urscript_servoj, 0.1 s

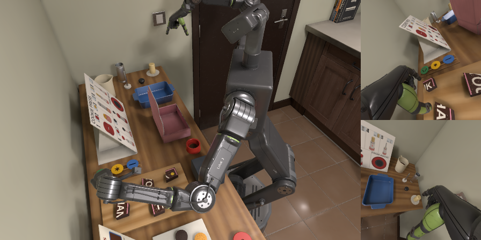R joints 0 116 20 104 106 -66 23, 437 -395 351, 0 0 -100, 100 0 0, 72, tips 15 -12 123, 15 106 124, 6 43 74, -10 40 66, -21 39 60. L joints 25 57 9 78 85 -87 -50, 477 483 120, 10 -9 -99, -76 64 -13, 44, tips 15 -7 125, 15 -87 125, 6 -44 74, -10 -40 66, -21 -39 60. Torso joints 441. Base. Camera 47 902 942, 22 -70 -68, -97 -25 -6
servoj([0.0020, 2.0178, 0.3404, 1.8223, 1.8540, -1.1573, 0.4086]) # right
rq_move(64) # right
set_thumb([0.015, -0.012, 0.123]) # right
set_index([0.015, 0.106, 0.124]) # right
set_middle([0.006, 0.043, 0.074]) # right
set_ring([-0.010, 0.040, 0.066]) # right
set_little([-0.021, 0.039, 0.060]) # right
servoj([0.4367, 0.9888, 0.1513, 1.3578, 1.4781, -1.5187, -0.8647]) # left
rq_move(139) # left
set_thumb([0.015, -0.007, 0.125]) # left
set_index([0.015, -0.087, 0.125]) # left
set_middle([0.006, -0.044, 0.074]) # left
set_ring([-0.010, -0.040, 0.066]) # left
set_little([-0.021, -0.039, 0.060]) # left
set_torso([0.441])
set_base([0.000, 0.000, 0.0000])

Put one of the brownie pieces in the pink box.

servoj([0.0072, 2.0164, 0.3390, 1.8256, 1.8526, -1.1606, 0.4100]) # right
rq_move(65) # right
set_index([0.016, 0.106, 0.124]) # right
servoj([0.4298, 0.9900, 0.1577, 1.3625, 1.4802, -1.5177, -0.8642]) # left
rq_move(138) # left
set_thumb([0.015, -0.006, 0.125]) # left
set_index([0.016, -0.087, 0.125]) # left
set_middle([0.006, -0.044, 0.075]) # left
set_base([0.006, 0.005, -0.0642])
